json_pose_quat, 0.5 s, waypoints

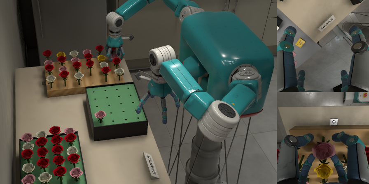R 341 -514 55, 0 0 -100, 74 67 1, 54, tips 0 -34 123, 34 0 123, 0 34 123, -34 0 123. L 349 227 305, 0 0 -100, 0 -100 0, 126, tips 0 73 123, 73 0 123, 0 -73 123, -73 0 123. Base. Camera 752 1315 1259, -23 -76 -61, -96 26 3
{"right": {"position": [0.341, -0.514, 0.055], "rotation": [0.002, 0.407, 0.914, 0.002], "gripper": 0.054, "thumb": [0.000, -0.034, 0.123], "index": [0.034, 0.000, 0.123], "middle": [0.000, 0.034, 0.123], "ring": [-0.034, 0.000, 0.123]}, "left": {"position": [0.349, 0.227, 0.305], "rotation": [0.000, 1.000, 0.000, -0.001], "gripper": 0.126, "thumb": [0.000, 0.073, 0.123], "index": [0.073, 0.000, 0.123], "middle": [0.000, -0.073, 0.123], "ring": [-0.073, 0.000, 0.123]}, "base": [0.000, 0.000, 0.000]}

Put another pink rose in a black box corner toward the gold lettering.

{"right": {"position": [0.341, -0.513, 0.045], "rotation": [0.003, 0.406, 0.914, 0.001], "gripper": 0.043, "thumb": [0.000, -0.028, 0.123], "index": [0.029, 0.000, 0.123], "middle": [0.000, 0.028, 0.123], "ring": [-0.029, 0.000, 0.123]}}
